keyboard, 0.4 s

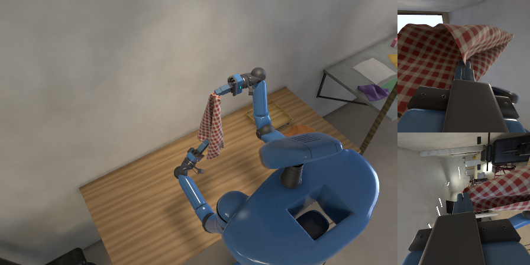R 54 1097 1157, -90 8 -44, 3 99 12, 2. L -1 1406 1106, 65 -60 45, -37 -78 -50, 2. Base. Camera 2741, -2 77 64, 100 3 0

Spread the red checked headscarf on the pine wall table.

R> d12 f10 w3 i6 j2 z2 L> a9 f2 s8 k5 e1 z3
